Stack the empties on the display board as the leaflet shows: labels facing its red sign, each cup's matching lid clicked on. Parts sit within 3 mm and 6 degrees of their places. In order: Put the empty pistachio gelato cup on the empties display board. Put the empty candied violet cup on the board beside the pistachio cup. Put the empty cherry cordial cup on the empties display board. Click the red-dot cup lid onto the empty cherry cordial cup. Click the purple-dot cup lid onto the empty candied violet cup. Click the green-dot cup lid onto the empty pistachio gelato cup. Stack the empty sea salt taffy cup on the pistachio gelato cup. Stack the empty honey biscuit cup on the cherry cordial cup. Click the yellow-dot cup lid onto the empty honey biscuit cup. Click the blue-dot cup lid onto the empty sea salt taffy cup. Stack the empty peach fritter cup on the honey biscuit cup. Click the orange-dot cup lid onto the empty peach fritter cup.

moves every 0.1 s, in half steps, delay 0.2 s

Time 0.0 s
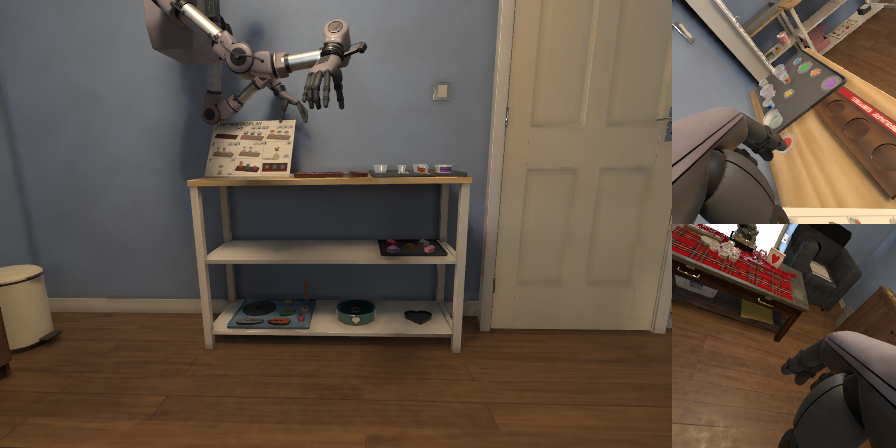C511 R499467507509600503454506411096t515488623i526605624m505606625r484606622l460602603e428427554 L450462689500600500400500505096t515512623i526395624m505394625r484394622l460398603e355452691

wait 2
Rr501490501l500498501
Rr504458494l505476507
Rr505437467l511447495
Rr503449447l512440467
Rr501478457l507462454
Rr500496480l501490466
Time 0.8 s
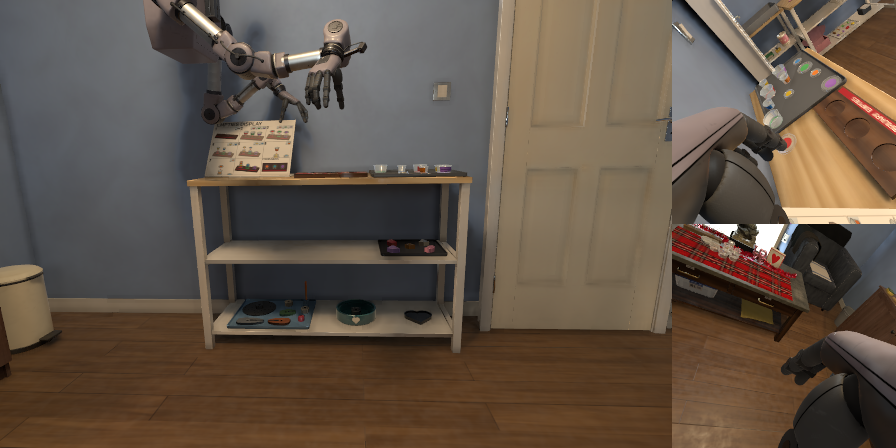C511 R499467507509600503454506411096t515488623i526605624m505606625r488562613l466574610e428427554 L450462689500600500400500505096t515512623i526395624m505394625r484394622l460398603e355452691

Rr500499494l499502485
Rr500501495l500501494
R500494500r500501496 L500494500
R500482500e500482500 L500482500e500482500
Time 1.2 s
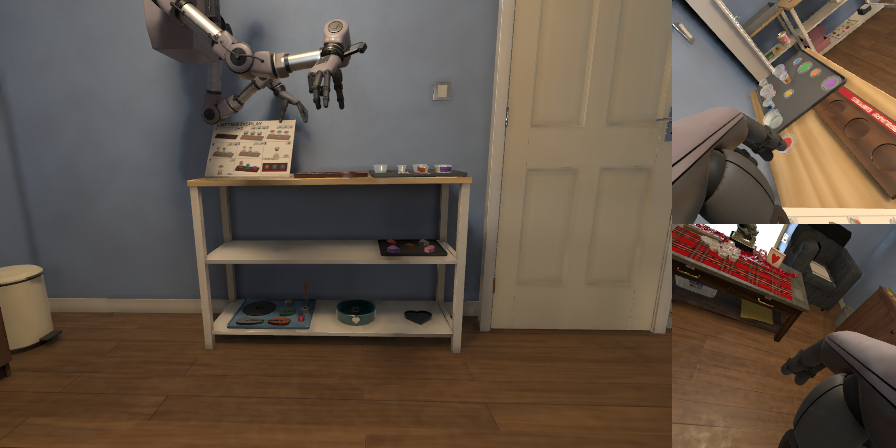C511 R499467507509600503454506411096t515488623i526605624m505606625r489539570l473538563e429427554 L450462689500600500400500505096t515512623i526395624m505394625r484394622l460398603e355452691

R500466500l500500499e500464500 L500466500e499464499
R501454499e500454500 L500454500e501456501
R500450500e501456499 L500450500e506458502
R500454500e500458500 L500454500e504460501
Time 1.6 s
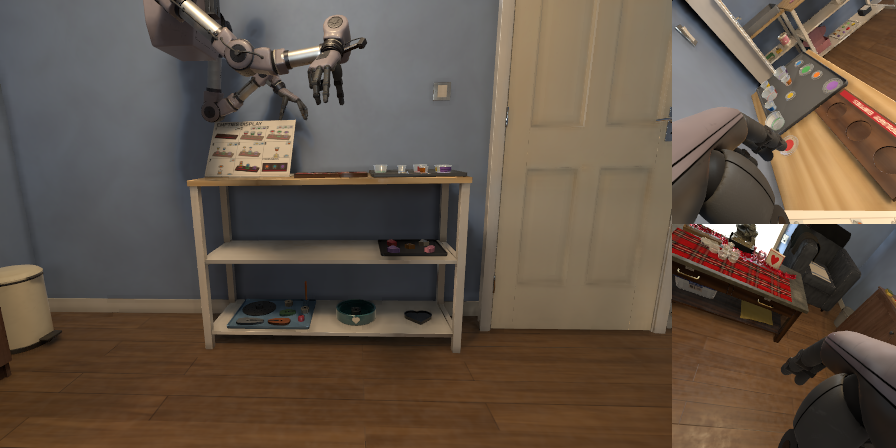C511 R499462507509600503454506411096t515488623i526605624m505606625r489540566l473537560e429424554 L450457689500600500400500505096t515512623i526395624m505394625r484394622l460398603e355449691

R500456500e500458500 L500456500e503458500
R500460500e500460500 L500460500e500460500
R500460500e500458500 L500462500e499458499
R500474500e499462501 L500474500e491460498
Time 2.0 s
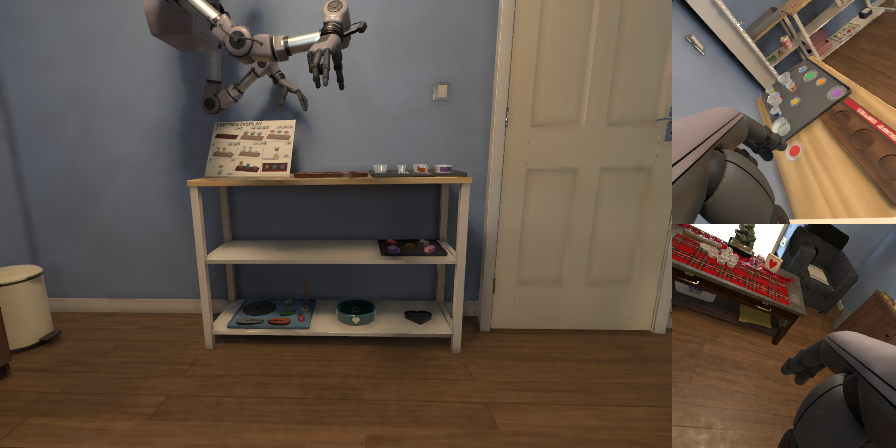C511 R499452507509600503454506411096t515488623i526605624m505606625r489540566l473538560e429414553 L449447689500600500400500505096t515512623i526395624m505394625r484394622l460398603e356440691

hold
L500500500
hold
hold
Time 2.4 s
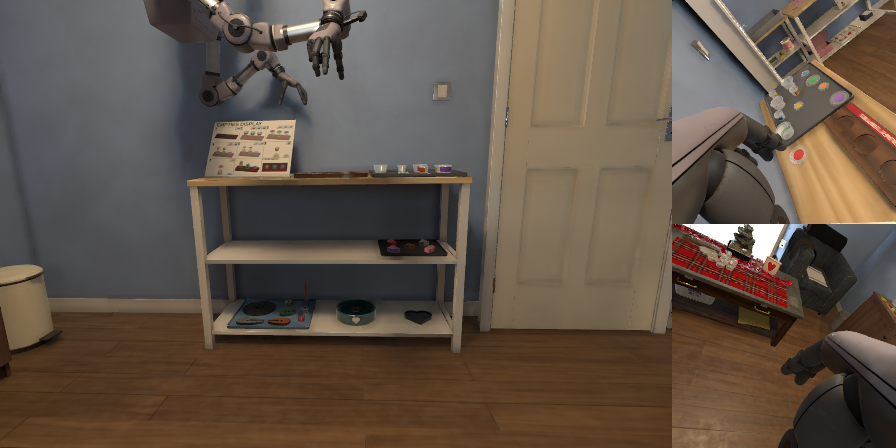C511 R499447507509600503454506411096t515488623i526605624m505606625r489540566l473538560e429407554 L450441689500600500400500505096t515512623i526395624m505394625r484394622l460398603e355432691

hold
B501499499
B506496496
B515491491
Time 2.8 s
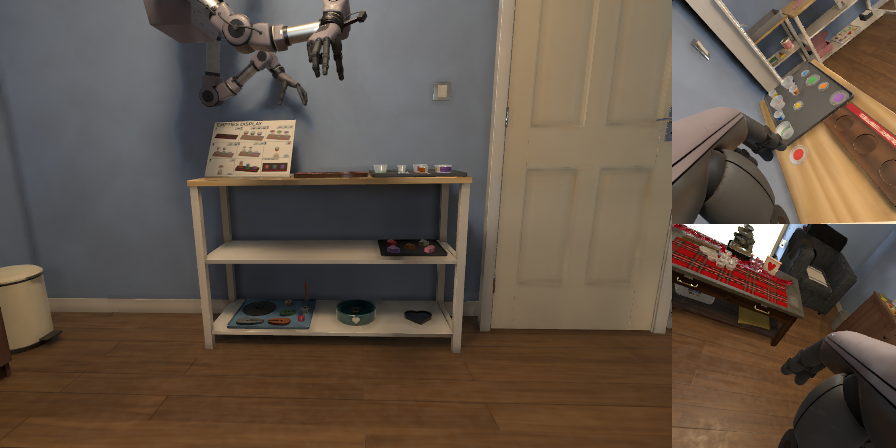C511 R498447507509600503454506411096t515488623i526605624m505606625r489540566l473538560e428407554 L450442689500600500400500505096t515512623i526395624m505394625r484394622l460398603e355433691

B524485485
B533479480
B540473475
B546469471
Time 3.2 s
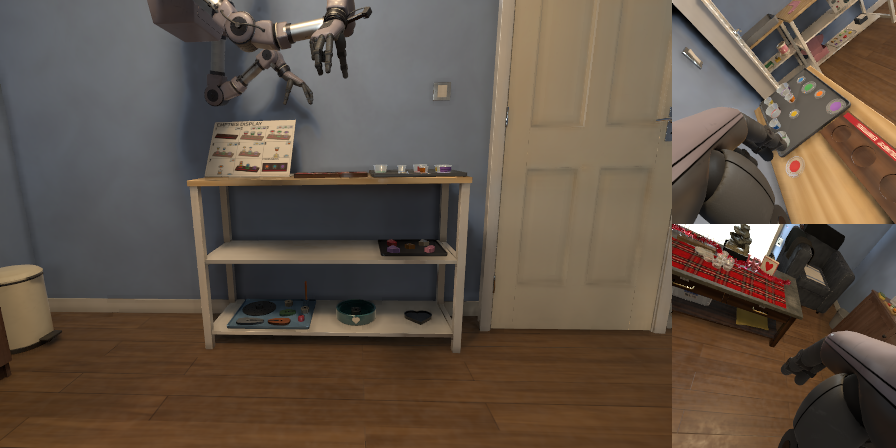C511 R502447498509600502452506413096t515488623i526605624m505606625r489540566l473538560e432407548 L459442681500600500400500509096t515512623i526395624m505394625r484394622l460398603e362432687

B551466468
B553465467
B556462465
B556462464
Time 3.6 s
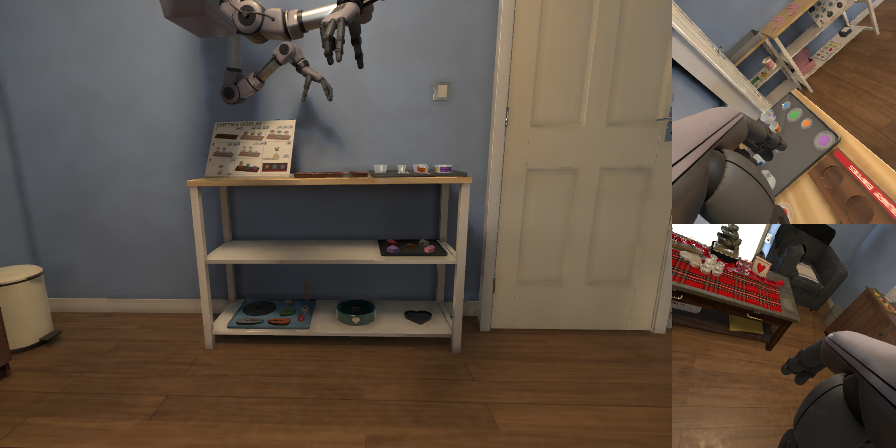C511 R509447471509600502444506417096t515488623i526605624m505606625r489540566l473538560e444407528 L483442657500600500402500517096t515512623i526395624m505394625r484394622l460398603e386433672

B553464466
B550466468
B546469471
B540473475
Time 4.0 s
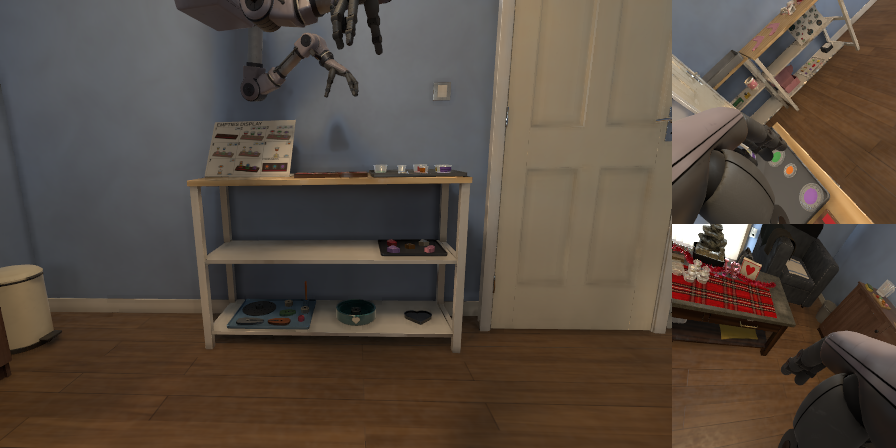C511 R515447438509600501436507424096t515488623i526605624m505606625r489540566l473538560e456407502 L508442626500600500404500528096t515512623i526395624m505394625r484394622l460398603e414433651

B534477478
B526483483
B517489489
B508495495
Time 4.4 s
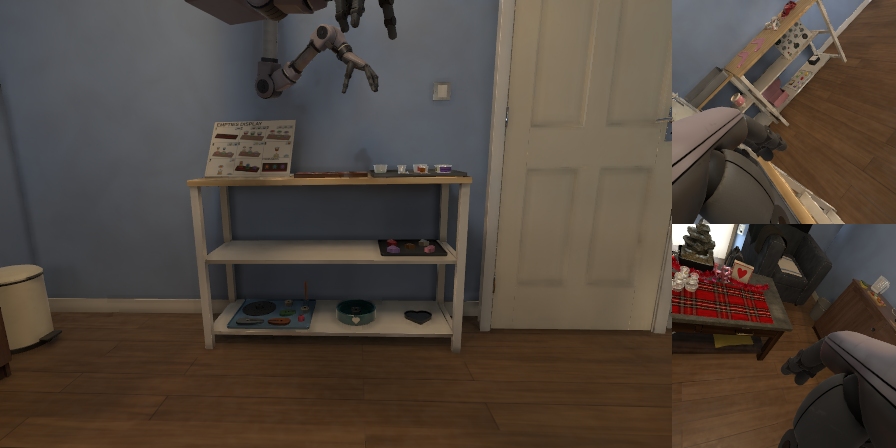C511 R517446414509600500430506429096t515488623i526605624m505606625r489540566l473538560e463407481 L524442602500600500406500535096t515512623i526395624m505394625r484394622l460398603e433433634

B502500497
B499503496
B499505491
B499508487
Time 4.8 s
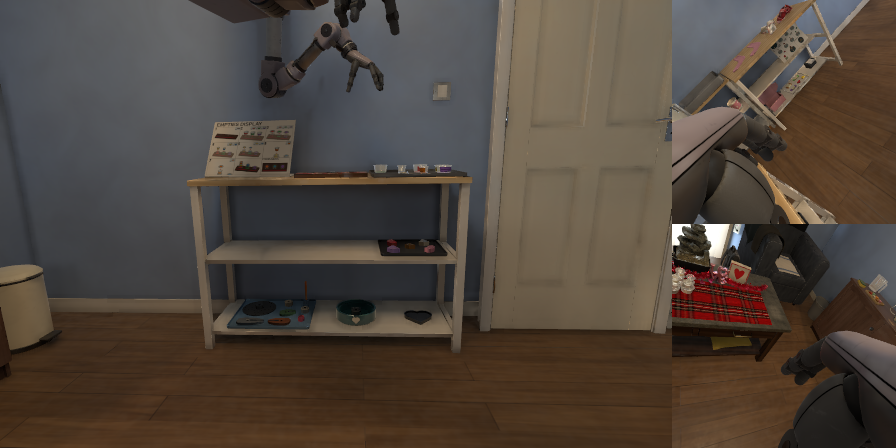C511 R517447410509600500429506430096t515488623i526605624m505606625r489540566l473538560e465407476 L527442598500600500407500536096t515512623i526395624m505394625r484394622l460398603e438433629

B500510482
B499512478
B499514474
B499516470
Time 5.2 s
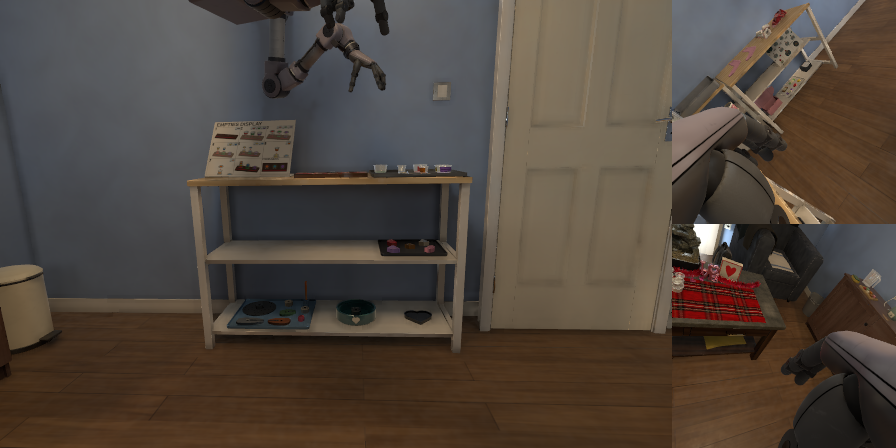C511 R511447410509600499426506433096t515488623i526605624m505606625r489540566l473538560e462407477 L529442597500600500409500540096t515512623i526395624m505394625r484394622l460398603e441433631

B499519466
B498521463
B498523459
B498525456
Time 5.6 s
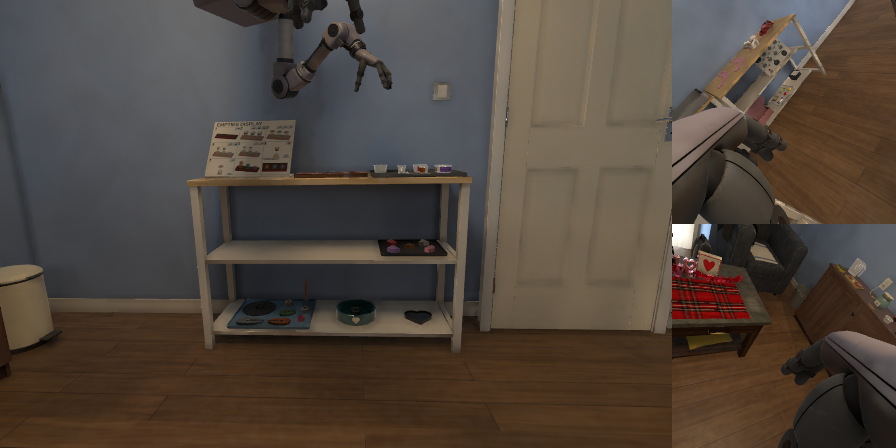C511 R498447409509600498420506440096t515488623i526605624m505606625r489540566l473538560e457407481 L534442594500600500413500549096t515512623i526395624m505394625r484394622l460398603e449433636

B498527451
B498528448
B498531444
B498533442
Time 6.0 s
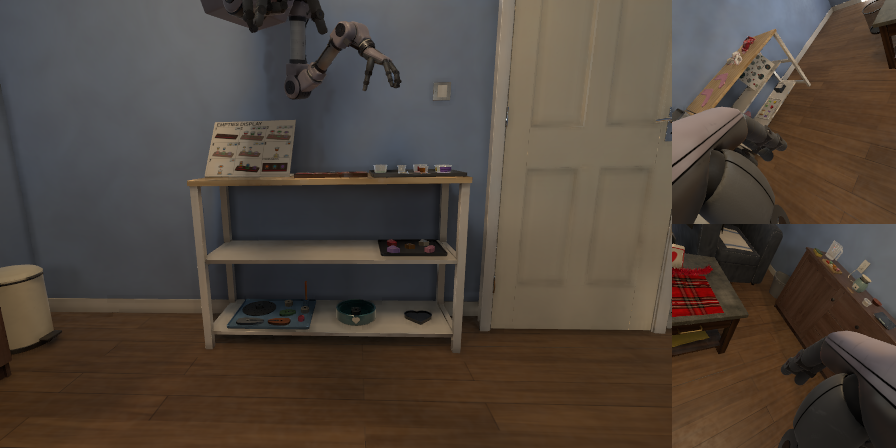C511 R480447410509600497413507452096t515488623i526605624m505606625r489540566l473538560e449407487 L541442588500600500420500560096t515512623i526395624m505394625r484394622l460398603e462433641

B498535438
B498536435
B497537434
B497539429
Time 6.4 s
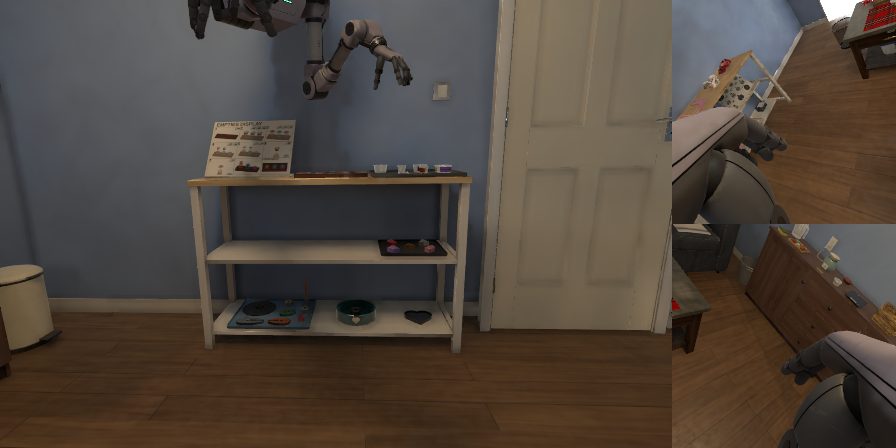C511 R456447416508600496405507468096t515488623i526605624m505606625r489540566l473538560e439407496 L549442580500600500432500574096t515512623i526395624m505394625r484394622l460398603e480433646

B498540427
B498541426
B498544422
B498544421
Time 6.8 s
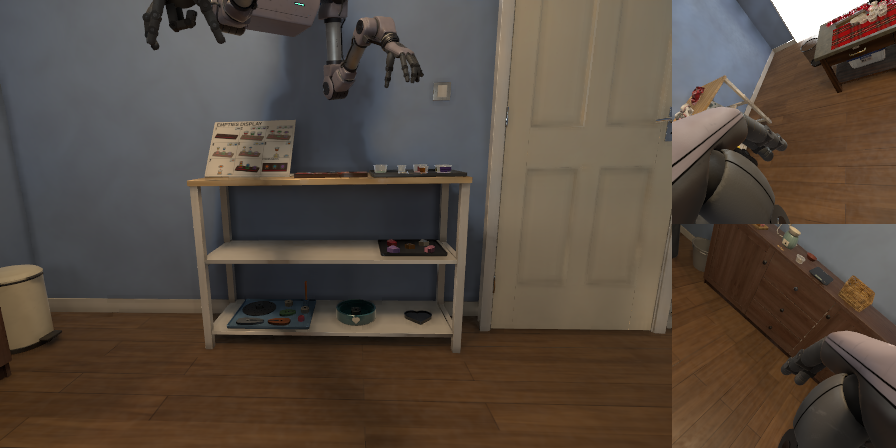C511 R430447427507600494401507489096t515488623i526605624m505606625r489540566l473538560e431407509 L555442568500600500450500586096t515512623i526395624m505394625r484394622l460398603e501433648

B498545419
B498546416
B498547416
B498547415
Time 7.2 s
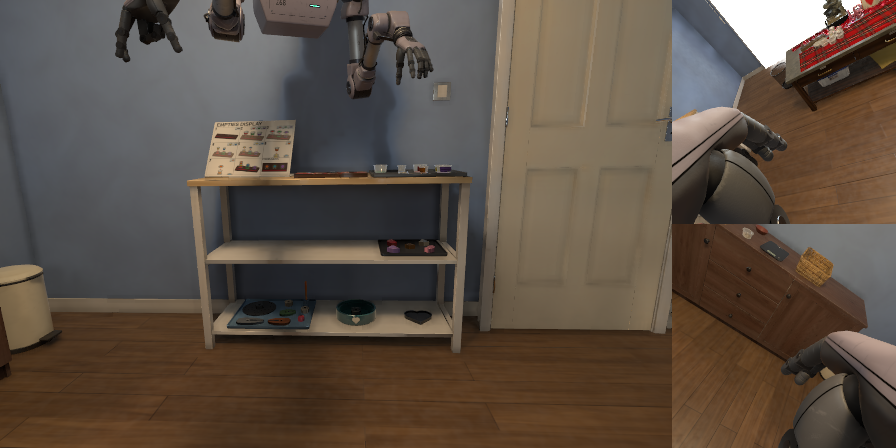C511 R404447447506600492401507513096t515488623i526605624m505606625r489540566l473538560e425407526 L559442554500600500472500596096t515512623i526395624m505394625r484394622l460398603e526433644

B498547415
B498549412
B498549413
B498549412
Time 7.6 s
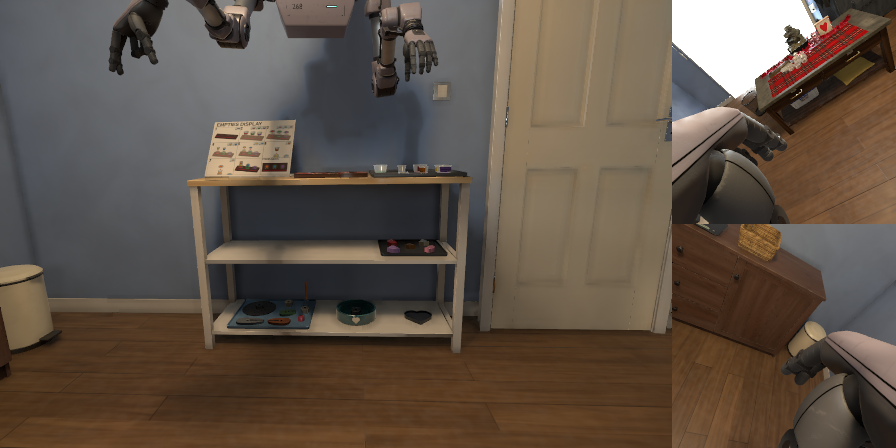C511 R383447474504600491408507538096t515488623i526605624m505606625r489540566l473538560e423407545 L560442538500600500497500600096t515512623i526395624m505394625r484394622l460398603e551433633

B498548413
B498549412
B498550411
B498550411
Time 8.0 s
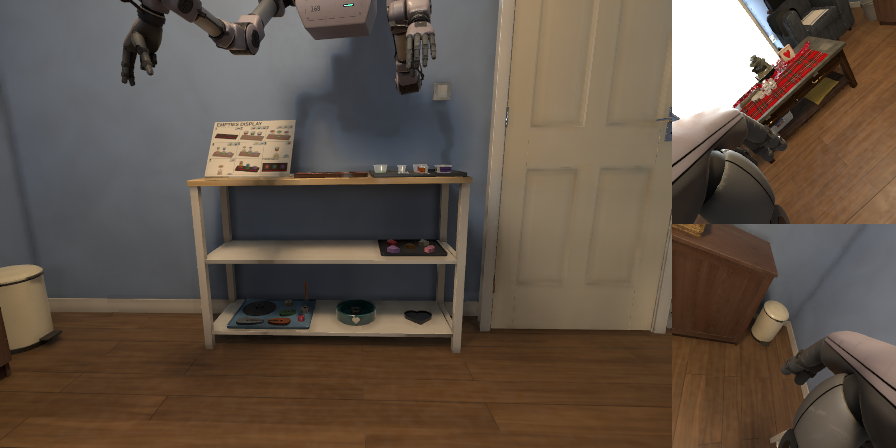C511 R368447506501600491421507561096t515488623i526605624m505606625r489540566l473538560e426407565 L556442522500600500523500597096t515512623i526395624m505394625r484394622l460398603e572433616

B498549412
B498547414
B498548414
B498547416
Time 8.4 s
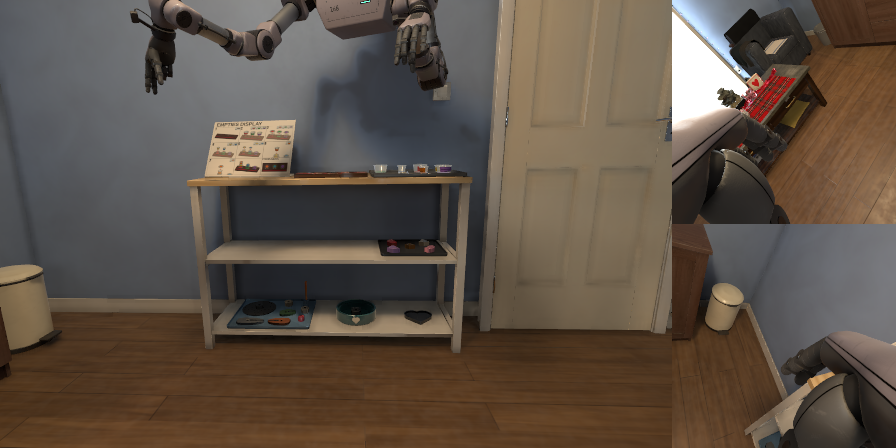C511 R364447541499600491440507579096t515488623i526605624m505606625r489540566l473538560e434407583 L549442507500600500548500588096t515512623i526395624m505394625r484394622l460398603e589433594

B498547416
B498544420
B498544420
B498544421
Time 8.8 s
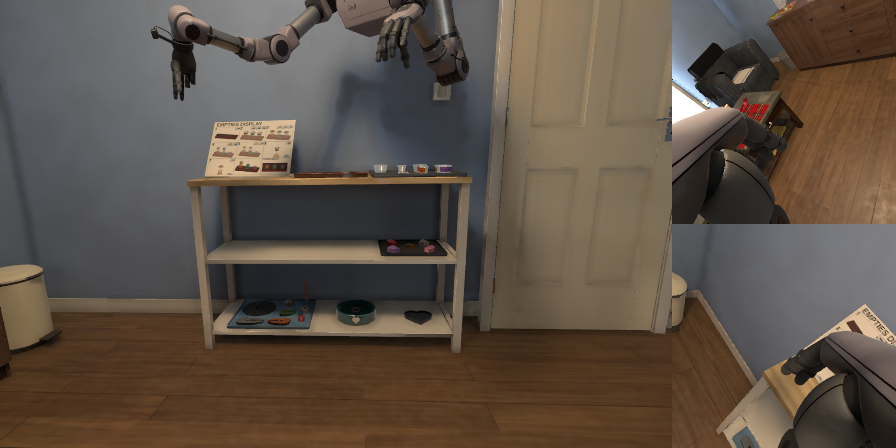C511 R367447575496600491461507592096t515488623i526605624m505606625r489540566l473538560e446408597 L538442495500600500568500573096t515512623i526395624m505394625r484394622l460398603e599433569

B498543424
B498540428
B498538431
B498538431
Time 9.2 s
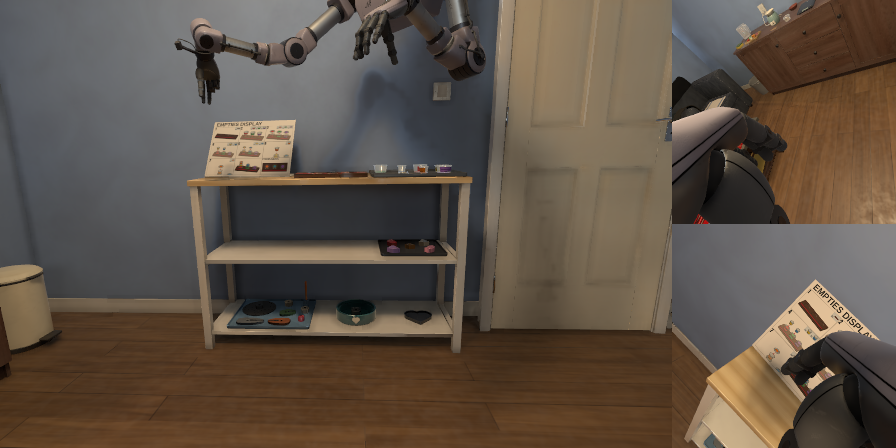C511 R379447604495600492484507598096t515488623i526605624m505606625r489540566l473538560e461407608 L526442487501600500584500555096t515512623i526395624m505394625r484394622l460398603e602433545

B498537434
B497535437
B497534439
B498531445
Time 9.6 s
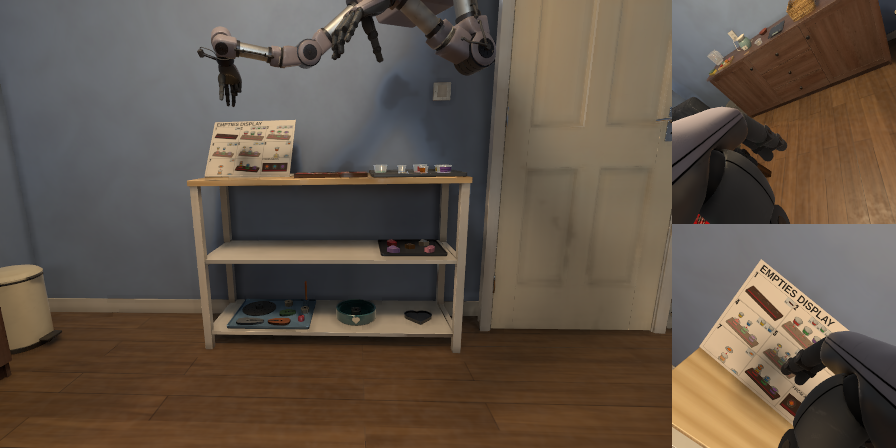C511 R393447627493600494504507600096t515488623i526605624m505606625r489540566l473538560e474407614 L514442483500600500593500537096t515512623i526395624m505394625r484394622l460398603e600433523

B498530446
B498527451
B498525454
B498523458
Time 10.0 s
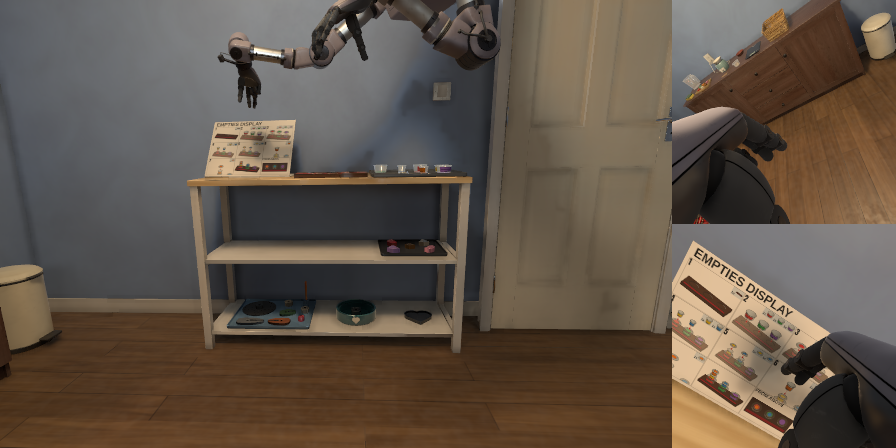C511 R409447643492600495521507598096t515488623i526605624m505606625r489540566l473538560e487407617 L504442481500600500598500521096t515512623i526395624m505394625r484394622l460398603e595433506

B498522461
B498520465
B499518468
B499515473
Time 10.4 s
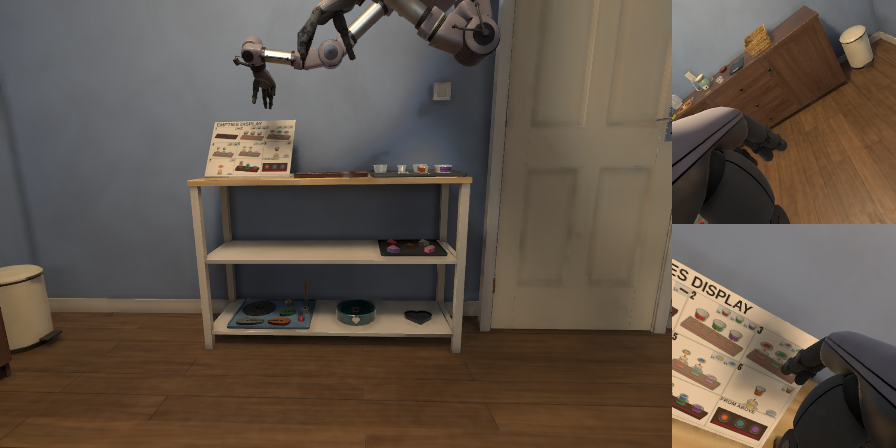C511 R422447654492600496533507594096t515488623i526605624m505606625r489540566l473538560e497407618 L496442480500600500600500509096t515512623i526395624m505394625r484394622l460398603e590433494

B499513477
B499510481
B499508485
B499506489
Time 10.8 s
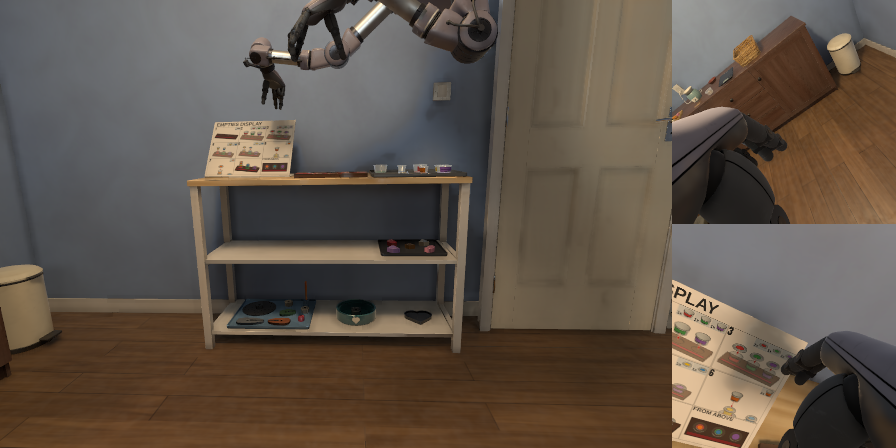C511 R431447659491600497540506591096t515488623i526605624m505606625r489540566l473538560e503407618 L491442481500600500600500501096t515512623i526395624m505394625r484394622l460398603e585433486

B499504493
hold
hold
hold
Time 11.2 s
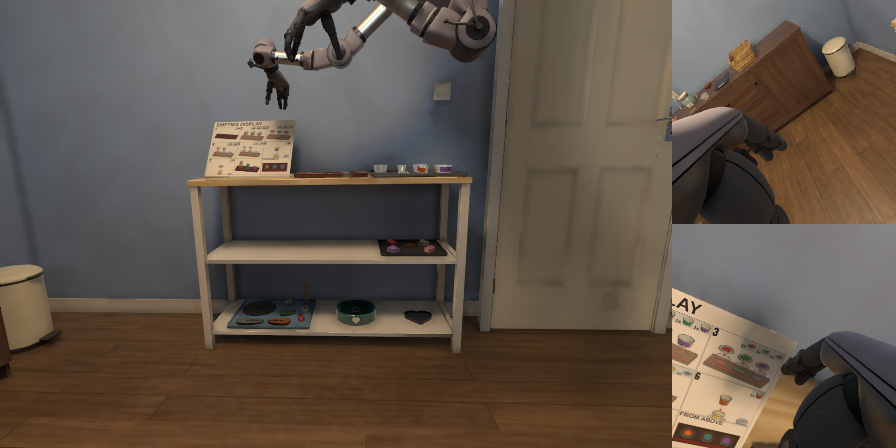C511 R434447661491600497543506590096t515488623i526605624m505606625r489540566l473538560e506407617 L489442481500600500600500498096t515512623i526395624m505394625r484394622l460398603e583433483

R513506503499484501500t500502501i500498501m500498500
R525512508497468500500t500505501i499495501m500494500
R532516509497462500500t500508501i499492501m500491500
R526512510499462501500t500507501i499493500m500490500
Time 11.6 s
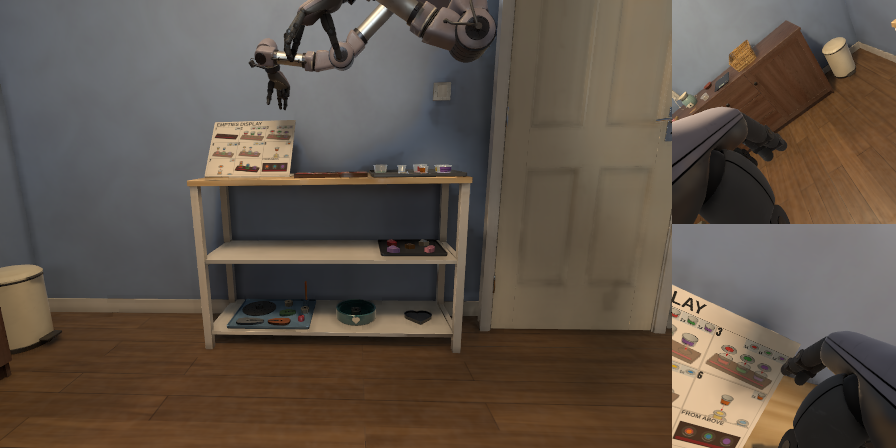C511 R436447662491600496535507593096t515489623i526604625m505605625r489540566l473538560e508409618 L489441481500600500600500498096t515512623i526395624m505394625r484394622l460398603e583432483

R529512510499462501500t500506500m500495500
R529512510499462501500t500505500i500496500m500496500
R529514510499462501500t500504500i500498500
R529514510500460500500t500514501i499493501m500492500r500501498l500500498
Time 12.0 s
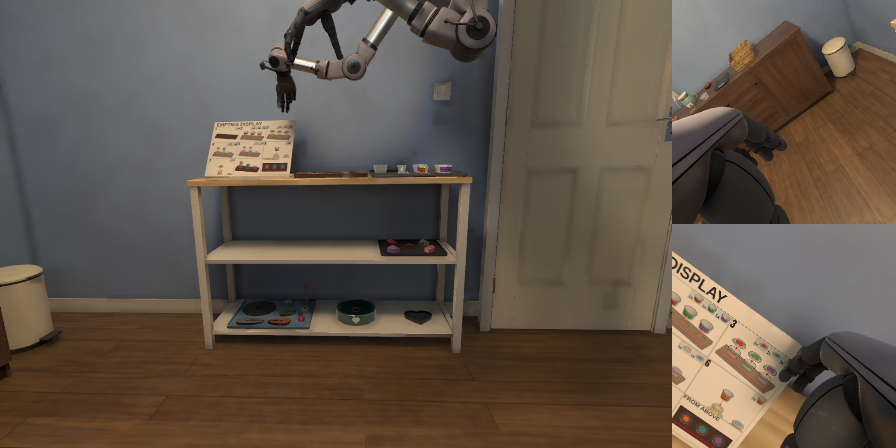C511 R442450664493599492508508599083t515498624i525596625m505595625r489540566l473538560e520419622 L489442481500600500600500498096t515512623i526395624m505394625r484394622l460398603e583433482

R529514510503462500500t500502500i500499500m500499500r500501500l500500499
R529514510504462501500t500498500l500500501
R532514509506462502500r500499501l500500501
R532514509506462502500
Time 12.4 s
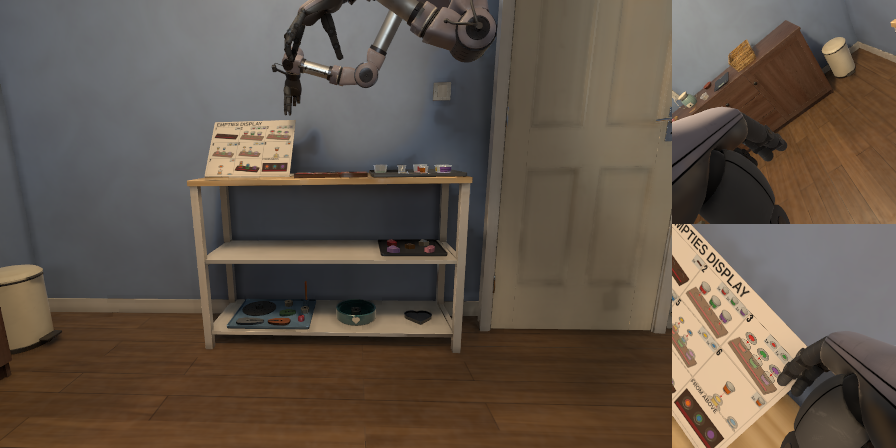C511 R448453666495600492479507597070t515506625i525591626m505591625r489541565l473538558e532425627 L489442481500600500600500498096t515512623i526395624m505394625r484394622l460398603e583432482

R530514508506462502500
R530514508507464501500
R532514509510464501500
R532516509511464499500
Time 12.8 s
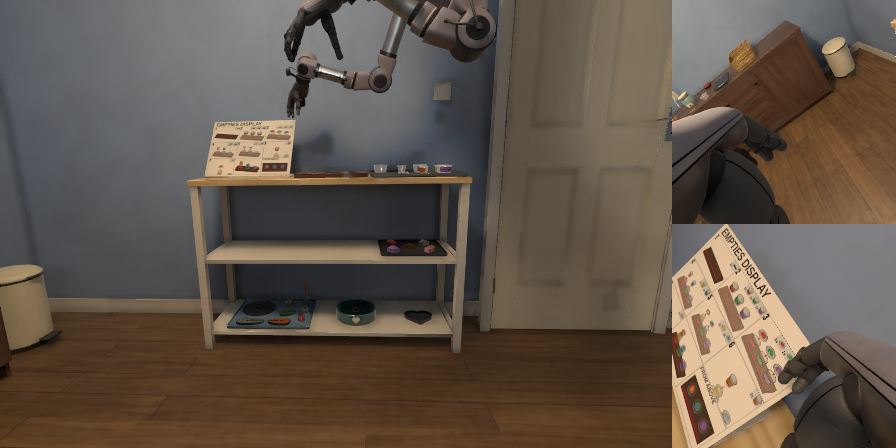C511 R455456668496600495451502587077t515501625i525593626m505593625r489540566l473538559e546428633 L489442481500600500600500498096t515512623i526395624m505394625r484394622l460398603e583432482

R535516509513464501500
R533516508513464501500
R533516508513464501500
R533514508514466499500
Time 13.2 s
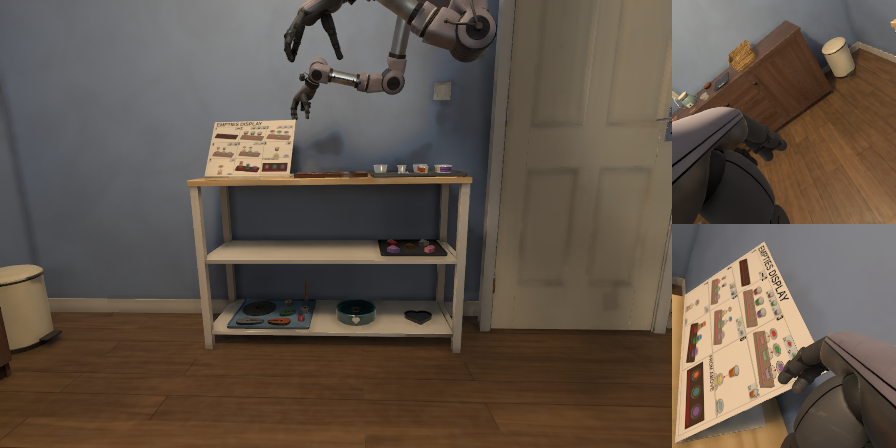C511 R462459670496600503430495571077t515501625i525593626m505593625r489540566l473538559e560428640 L489442481500600500600500498096t515512623i526395624m505394625r484394622l460398603e583432482

R536516508517466499500
R537518509518466497500
R535518509518468497500
R535516509517468499500
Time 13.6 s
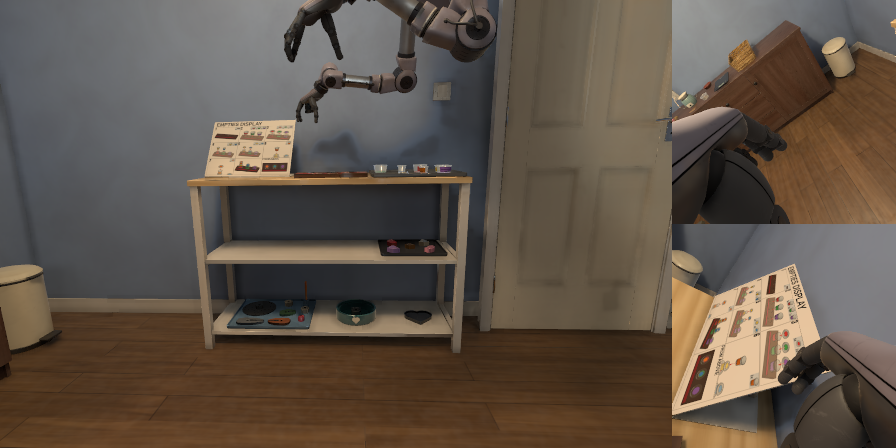C511 R470463672495599514414488549077t515501625i525593626m505593625r489540566l473538559e573426646 L489442481500600500600500498096t515512623i526395624m505394625r484394622l460398603e583432482

R536518508518468497500
R537518509521470494500
R537518509522470493500
R540520509522470493500
